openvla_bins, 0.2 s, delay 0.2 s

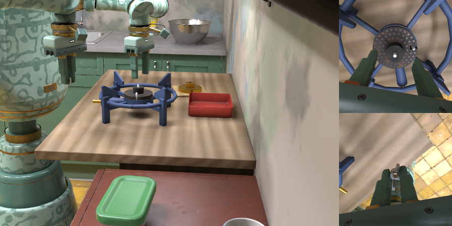R -280 -95 1129, -2 94 34, -56 27 -78, 14. L -96 -132 1337, -1 94 34, -45 30 -84, 56. Base. Camera 473, 2 -94 -34

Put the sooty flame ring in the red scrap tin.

128 128 128 128 128 128 0 125 141 135 128 126 127 117 128 128 128
